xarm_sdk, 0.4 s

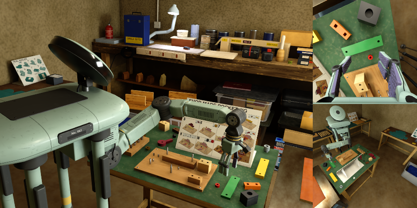R 628 -377 949, 0 1 -100, -100 10 0, 73. Base. Camera -436 -889 1691, 69 62 -36, 68 -74 2
arm.set_servo_cartesian([627.7, -376.9, 948.6, 179.8, 0.4, -95.5])
arm.set_gripper_position(518)
base.move(0.0, 0.0, 0.0)

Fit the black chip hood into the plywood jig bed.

arm.set_servo_cartesian([609.1, -475.0, 945.3, 180.2, -0.3, -109.0])
base.move(-0.1, 0.1, 0.0)
